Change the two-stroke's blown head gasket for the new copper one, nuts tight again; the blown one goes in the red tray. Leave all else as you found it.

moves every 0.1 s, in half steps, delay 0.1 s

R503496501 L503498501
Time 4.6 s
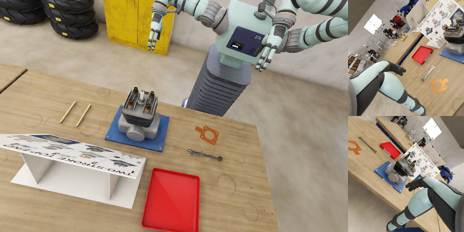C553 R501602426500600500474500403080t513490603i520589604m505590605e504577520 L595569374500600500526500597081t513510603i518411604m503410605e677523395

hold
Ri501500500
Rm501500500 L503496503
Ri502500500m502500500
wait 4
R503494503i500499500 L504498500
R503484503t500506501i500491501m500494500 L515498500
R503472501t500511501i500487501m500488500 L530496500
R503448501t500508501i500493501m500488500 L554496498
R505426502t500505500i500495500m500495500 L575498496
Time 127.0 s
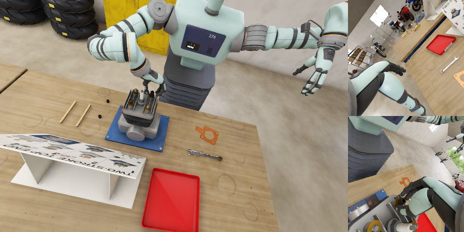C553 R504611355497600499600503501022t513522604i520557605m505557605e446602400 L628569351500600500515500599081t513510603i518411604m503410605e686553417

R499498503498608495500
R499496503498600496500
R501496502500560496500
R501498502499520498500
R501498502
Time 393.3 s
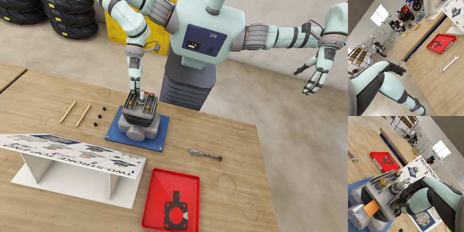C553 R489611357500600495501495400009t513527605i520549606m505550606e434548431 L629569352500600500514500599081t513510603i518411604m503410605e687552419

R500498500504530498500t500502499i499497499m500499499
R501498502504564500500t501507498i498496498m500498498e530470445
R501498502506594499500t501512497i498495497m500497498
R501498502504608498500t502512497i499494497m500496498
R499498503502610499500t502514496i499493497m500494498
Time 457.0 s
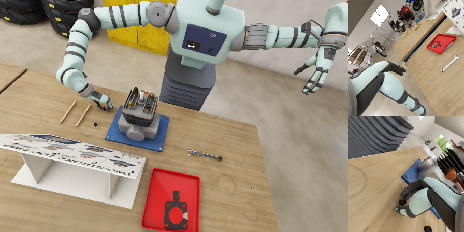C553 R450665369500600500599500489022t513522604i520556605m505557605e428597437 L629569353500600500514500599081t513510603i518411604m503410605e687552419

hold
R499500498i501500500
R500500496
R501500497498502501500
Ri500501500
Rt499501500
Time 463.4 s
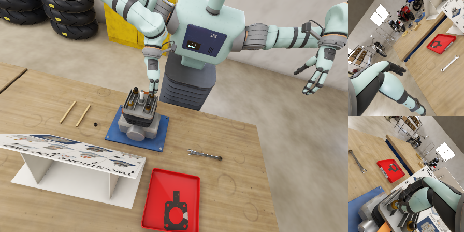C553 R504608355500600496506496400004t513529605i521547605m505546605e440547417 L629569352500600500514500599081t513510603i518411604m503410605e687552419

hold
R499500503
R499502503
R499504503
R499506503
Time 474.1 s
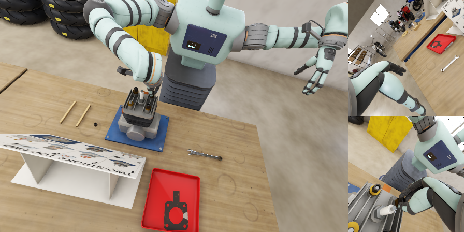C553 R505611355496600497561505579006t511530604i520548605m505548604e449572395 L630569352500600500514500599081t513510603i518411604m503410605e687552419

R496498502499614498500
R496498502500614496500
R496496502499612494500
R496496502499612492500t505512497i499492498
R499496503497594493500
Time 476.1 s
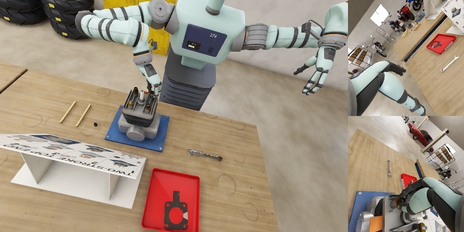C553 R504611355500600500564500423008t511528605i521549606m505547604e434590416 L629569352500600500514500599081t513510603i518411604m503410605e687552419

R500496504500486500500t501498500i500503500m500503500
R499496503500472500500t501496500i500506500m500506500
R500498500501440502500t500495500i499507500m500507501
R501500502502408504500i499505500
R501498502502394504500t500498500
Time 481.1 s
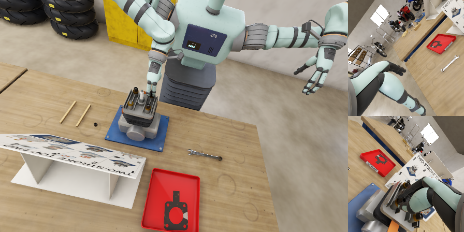C553 R504611355498600493466493406004t511529605i521546606m505547605e449539411 L630569353500600500514500599081t513510603i518411604m503410605e687552419

R502498499497604503500
R500498500500604500500
R498496501503606497500
R497496499503606492500
R497498499500604491500
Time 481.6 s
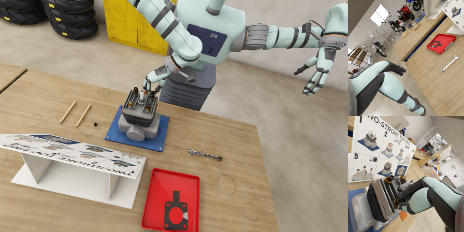C553 R504611355494600499402494479005t511529605i520546606m505547605e471535393 L630569352500600500514500599081t513510603i518411604m503410605e687552419

R496498502499604492500
R496496502498604495500
R499496503498606495500
R499498503498606496500
R497498503499604498500t505512496
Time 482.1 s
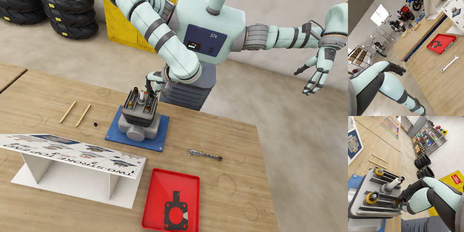C553 R504611355500600500431500572004t511530604i520546606m505548605e474544387 L630569352500600500514500599081t513510603i518411604m503410605e687552419

R499496503499604498500
R499498503497606497500e442566508
R499498503495606498500
R497498503495604498500
R499498503496604500500
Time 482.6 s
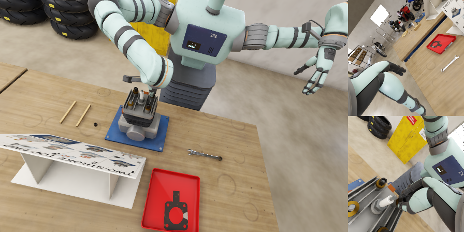C553 R504612355499600497524503597004t512530604i521547606m505548605e460559388 L629569352500600500514500599081t513510603i518411604m503410605e687552419

R499498503497606499500
R499498503499606498500
R501498502499606498500
R498498501500606496500
R498498501499604492500
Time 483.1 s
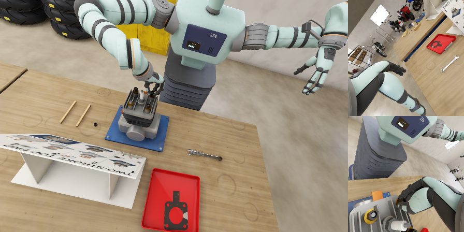C553 R504612355495600500598505521004t512530604i521546606m505548605e440572405 L629569352500600500514500599081t513510603i518411604m503410605e687552419

R498498501499604492500
R498498501499602494500
R500496500498576495500
R501496502497548497500
R501496502499536498500
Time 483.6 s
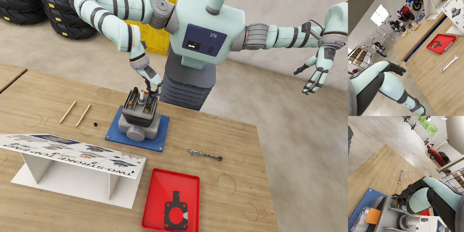C553 R504612355499600501586501448004t513530604i521546606m505547605e433571417 L629569353500600500514500599081t513510603i518411604m503410605e687552419

R500496500499532498500
R503498503498530501500e498540496
R505498502498528501500e507620477
R500496500499526498500e514634476
R496496502499516498500
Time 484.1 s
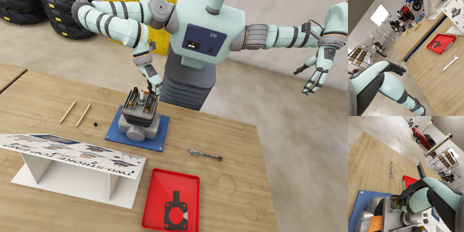C553 R504612355501600500565500424005t513529605i520546606m505547605e434588416 L629569352500600500514500599081t513510603i518411604m503410605e687552419

R499496503500504500500
hold
hold
Rt501506499i499496499m500497499
R501496502500498500500t500499500i500499500m500499500
Ri500501500m500501500
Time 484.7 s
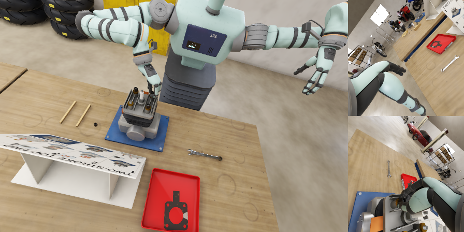C553 R504612355501600500563500423005t513529605i521547606m505547605e434590416 L629569352500600500514500599081t513510603i518411604m503410605e687552419

R501498502498496501500t500499500i500502500m500502500
R499498503498484501500t500498500m500503500
R499496503500468500500t500498500i500503500m500504500
R501498502503436501500t500493500i501511500m500508500e512508482
R501498502502406504500t500496500i499509499
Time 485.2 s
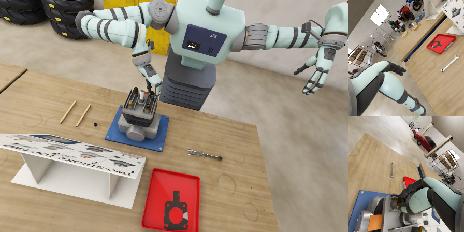C553 R504611355500600500573499432011t513526605i521550606m505550605e434590416 L629569352500600500514500599081t513510603i518411604m503410605e687552419

R500498500502394504500i499505499
R501498502500392504500
R502496504498392505500
R502496504498390505500
R501496502499390503500
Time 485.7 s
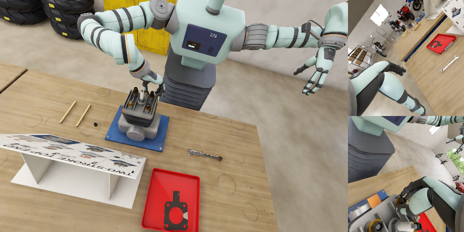C553 R504612355497600499597503524022t513522605i520557605m505557605e442585403 L629569352500600500514500599081t513510603i518411604m503410605e687552419

R499496503499392503500
R499498503500392500500i500499500
R499498503504392498500
R499496503503392501500
R498496501501390502500
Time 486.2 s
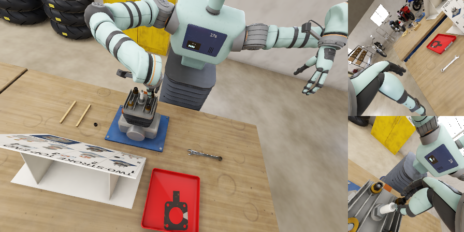C553 R505612355501600498518501598022t513522605i520556605m505557605e460564388 L630569352500600500514500599081t513510603i518411604m503410605e687552419

R498496501502390504500
R497498503502390504500
R497498503502390504500
R497498503501390506500
R499496503502390510500e522458510
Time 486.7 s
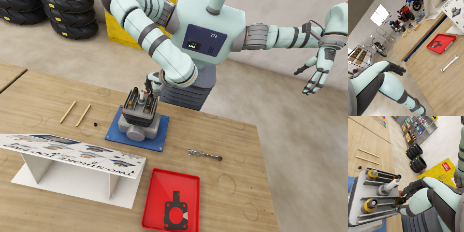C553 R505612355500600501423499564022t513522605i520556605m505557605e473546387 L630569352500600500514500599081t513510603i518411604m503410605e687552419

R501496502504392514500
R501498502501392517500
R500498504497392519500
R501498506494392516500
R499496507494394511500e447488539
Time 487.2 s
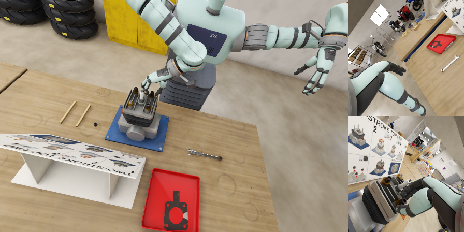C553 R504612355485599494408484465022t513522605i520556605m505557605e472536393 L630569352500600500514500599081t513510603i518411604m503410605e687552419

R496496506499394503500
R495498502507394495500
R494500501514394492500
R494498501516400493500
R494494501508438494500
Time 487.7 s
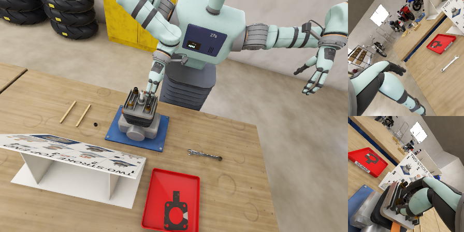C553 R505612355496599489483488402022t513522605i520556605m505557605e445542413 L629569352500600500514500599081t513510603i518411604m503410605e687552419

hold
hold
hold
R500498500509468500500t500504500i500498500m500497500
R500498500513436501500t500506500i500495500m500495500
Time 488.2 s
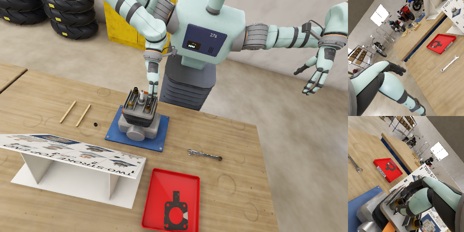C553 R505612355500600492505492400022t513522605i520556605m505557605e441544418 L630569352500600500514500599081t513510603i518411604m503410605e687552419

R496498500511426500500t500506500m500495500
R496496500507430501500t500506500i500495500m500494500e493502514
R499494498502458499500t500506500i500495500m500494500
Ri500495500m500494500
R501496502500500500500t500501499i500494500m500494500
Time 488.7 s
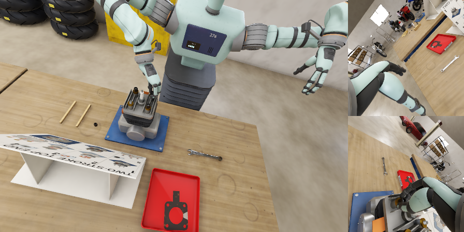C553 R504612355501600499555499416009t513528605i520550606m505550606e439545421 L629569352500600500514500599081t513510603i518411604m503410605e687552419

R501498502500504500500i499500500
R501498502500516500500t500510497i499498499m500498498
R500498504500532500500t501515496i499497498m500497497
R500498504498562501500i499496498
R499498503496590500500t502514496i499495498m500496498
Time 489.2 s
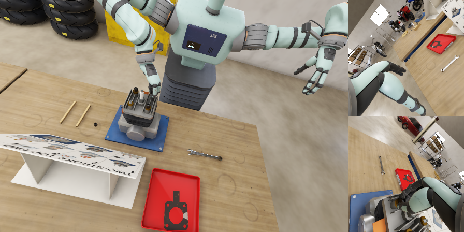C553 R504612355501600499544499410006t512529605i520549606m505547606e440544421 L629569352500600500514500599081t513510603i518411604m503410605e687552419

R503496501489602500500i498493497m500494497e550470441
R503496501487606501500t502513496
R502496499491604504500
R502496499493604505500t503514496i499493498
R502498499497606503500t504515495
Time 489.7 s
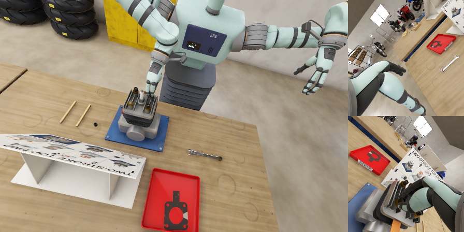C553 R504612355497600493454493412006t511529605i520548605m506547605e455537406 L629569352500600500514500599081t513510603i518411604m503410605e687552419

R502498499502606499500
R501498497503606497500
R499498498503604492500
R497498499500604491500
R497498499499606494500t506515495
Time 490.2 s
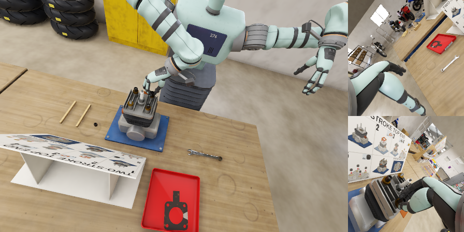C553 R504612355495600500400495492005t510530605i520548605m506547605e473537391 L630569352500600500514500599081t513510603i518411604m503410605e687552419

R497498499499604494500
R498498501498604496500
R498498501497606499500
R498498501499606498500t506514496m499493497
R496498502498604496500
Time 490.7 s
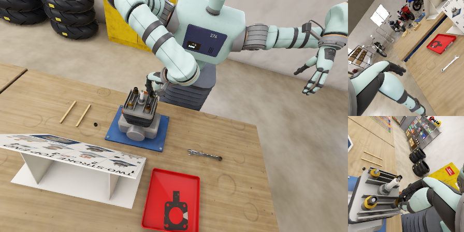C553 R505612355499600500441500580005t511530605i521549606m506548605e472547386 L630569352500600500514500599081t513510603i518411604m503410605e687552419

R496498502497604499500
R497498503496606500500e433570521
R497498503496606500500
R497498503496606500500i498492497m500496498
R497498503496604500500
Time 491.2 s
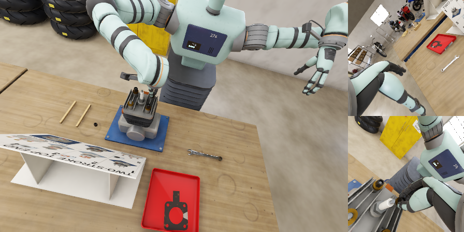C553 R505612355498600497536503593005t513530605i521549606m505546605e456563390 L630569352500600500514500599081t513510603i518411604m503410605e687552419

R497498503499604498500
R497498503501606497500
R497498503500606496500
R497498503499606494500
R498498505499606492500
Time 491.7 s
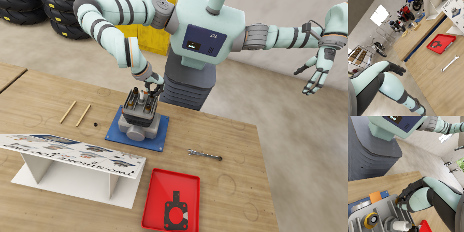C553 R504612354495600500599505509005t513530605i521549605m505546605e438573408 L629569352500600500514500599081t513510603i518411604m503410605e687552419

R500498504499600492500e469484559
R500496504499572494500
R502496504500544496500
R503498503499534498500
R503496503499532498500
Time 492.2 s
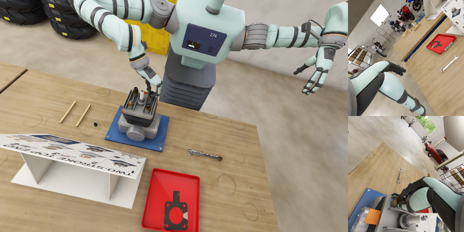C553 R504612354500600501584501445005t513530605i521549605m505546605e433570418 L629569352500600500514500599081t513510603i518411604m503410605e687552419

R506498504500528500500e497536497
R509498505498526501500e503612481
R503496503499526498500e514638476
R499496503501518497500t506516495m500497499e514584487
hold
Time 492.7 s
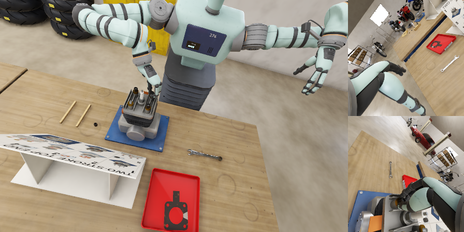C553 R504612355501600500566500424005t513529606i521548605m505546605e433588416 L629569352500600500514500599081t513510603i518411604m503410605e687552419

hold
R503498503
Rt503509497i499495498m500498499
Rt500502500i500499500m500499500
R503498503500498500500t500499500i500501500m500501500
R503498503499496498500t500499500i500502500m500502500
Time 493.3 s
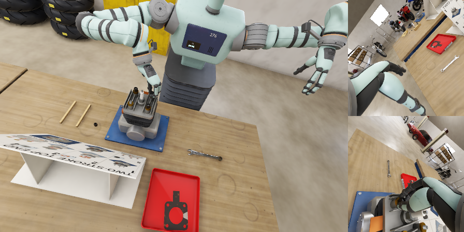C553 R504612355501600500563500423007t513528606i521549606m505546605e434591416 L629569352500600500514500599081t513510603i518411604m503410605e687552419

R502498504499492498500t501498500i500502500m500503500
R501498502500482500500i500503500m500503500
R501498502501460502500t501493499i500507500m500508500
R501498502502428504500t500493498m500509500
R501498502502406504500t500495498i499504500m500507500
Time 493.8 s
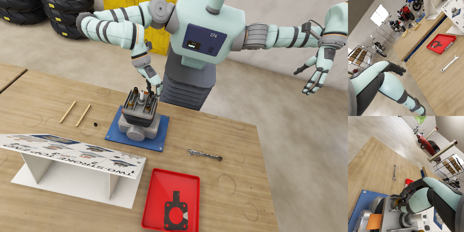C553 R504612355500600501581501441017t513523606i521555605m505552605e435591415 L629569352500600500514500599081t513510603i518411604m503410605e687552419

R500496500502398504500t499499499i499501500
R501496502500396504500t500501500
R502496504497396503500
R502496504497396503500
R499496503499396503500t500501500m500499500
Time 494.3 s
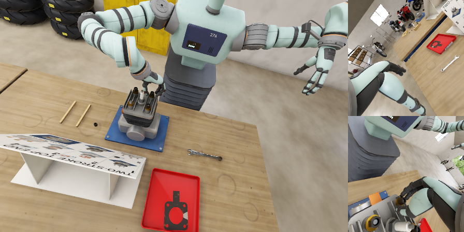C553 R504612355497600498590504544023t513521604i520557605m505557605e444582400 L629569352500600500514500599081t513510603i518411604m503410605e687552419

R499496503501396502500
R499498503500396500500
R499498503502396499500
R499496503504396500500
R499496503503396501500
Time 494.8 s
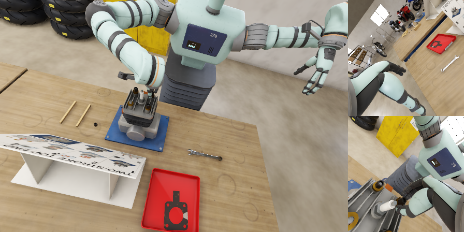C553 R505612355501600499511501599022t513522604i520557605m505556605e460565388 L630569352500600500514500599081t513510603i518411604m503410605e687552419

R498498501501396502500
R499498503501396502500
R499496503499394503500
R496498502500394504500
R496498502503396507500e525460507
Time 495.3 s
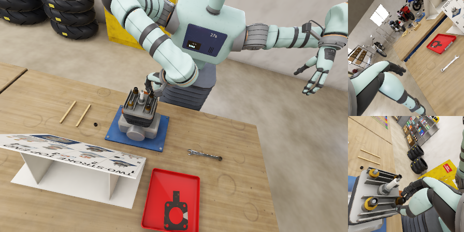C553 R505612355500600501429500570022t513522604i520557605m505556605e471550386 L630569352500600500514500599081t513510603i518411604m503410605e687552419

R501496502502396510500
R502496504502396514500
R502498504499398518500
R502498504497398519500
R501498506496414515500e479482522
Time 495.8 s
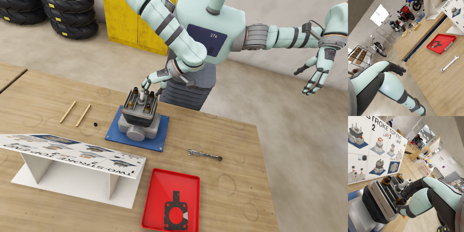C553 R505612354487599497404486477022t513522604i520557605m505556605e475538390 L630569352500600500514500599081t513510603i518411604m503410605e687552419

R499498507496456506500
R497498503498488501500
hold
hold
R498496501502514495500t500504500i500495500m500496500
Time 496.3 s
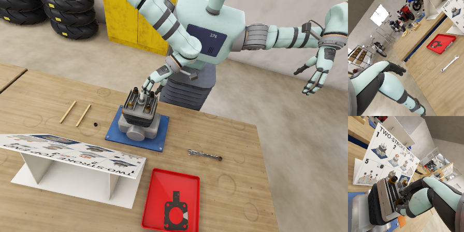C553 R505612355484598490416481450022t513522604i520557605m505556605e472536393 L630569352500600500514500599081t513510603i518411604m503410605e687552419

R498496501505522491500
R496498502505516491500t500504500i500494500m500496500
R496498502503506492500t500504500i500494500m500495500
R496498502503502492500t500504500i500494500
R496496502503504492500t499504500i500494500m500495500
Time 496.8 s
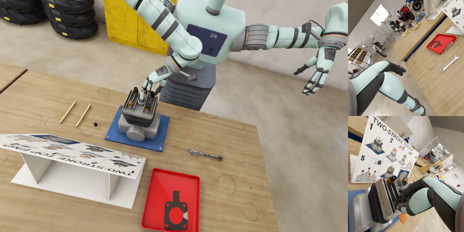C553 R505612355490599496409490459010t513527604i520549606m505550605e470537393 L630569352500600500514500599081t513510603i518411604m503410605e687552419

R499496503502516495500t499499500i500494500m500501500
R499498503501532497500t500502499i500498499m500499499
R498498501499564494500t501507498i499497498m500497498
R498498501500594491500t501511497i498496498m500494498
R497498503500606491500t502509497i499497498m500495498
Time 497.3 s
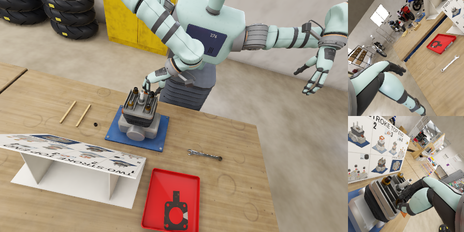C553 R505612354495600500400495496007t512528604i520546606m505550605e472539391 L630569352500600500514500599081t513510603i518411604m503410605e687552419

R497498503498608495500t502509497i499496498
R497498503497610497500t502509497i499495497m499494497e487550481
R500498504497610497500i498495498
R500498504498608496500
R501498506499608498500
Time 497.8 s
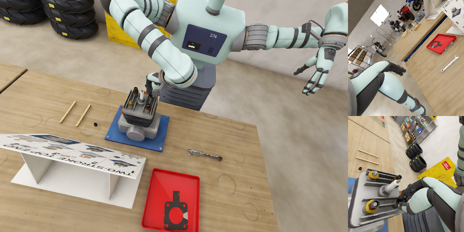C553 R504612354501600500458500591005t513531603i520546605m505551605e468554386 L629569352500600500514500599081t513510603i518411604m503410605e687552419

R504498505497608499500
R504498505496608500500
R503498503495608502500
R503498503495608502500
R505498502496610502500
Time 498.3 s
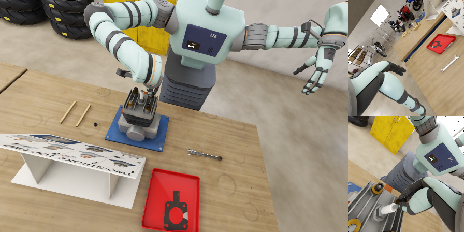C553 R504612355498600497548504588005t511530603i520545605m505550605e455570390 L629569352500600500514500599081t513510603i518411604m503410605e687552419

R504498500498610501500t506509497i499497499m500493497e450568550
R505498498499610498500i500499500m500494498
R507498495498604496500t503507498i500501501
R506498493498564496500i500502501
Rt499507498m500490496
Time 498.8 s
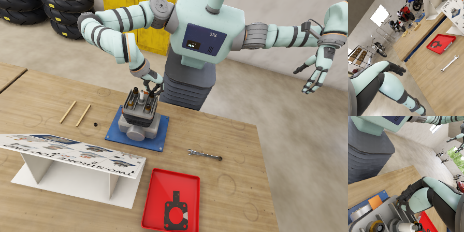C553 R504612356497600501600503507003t516531603i520543604m505551605e441586404 L629569353500600500514500599081t513510603i518411604m503410605e687552419

Rt497507498i499499500m500492497
hold
Rt498506498i500499499m500494497
Rt499502499i500500499m500498499
R500500496498498501500t501500500i500501500m500501500
R501500497498496501500t500499500i500502501m500501500
R503500497498494501500t500498500i500503501m500502500
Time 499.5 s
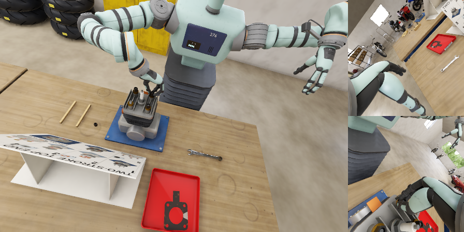C553 R504612355498600501600502504004t516530604i520544604m505551605e440587406 L629569353500600500514500599081t513510603i518411604m503410605e687552419

R503498497496484502500t500497500i500503500m500502500
R501498497497468503500t499493500i500509500m500506500
R503500497497442503500t497492500i501513500
R504500498497418503500t497495501i500513500m500503500
R503496503496406502500i499508500
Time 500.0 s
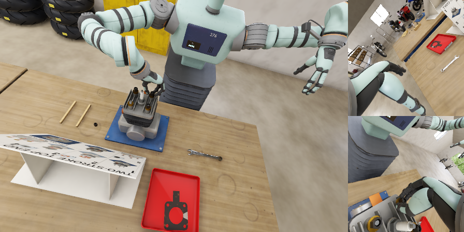C553 R504612355497600500596503529018t516524604i520552605m505556605e443584402 L629569352500600500514500599081t513510603i518411604m503410605e687552419

R502494504498412501500t498500500i499501500
R500496504498446501500i500497500
hold
hold
hold
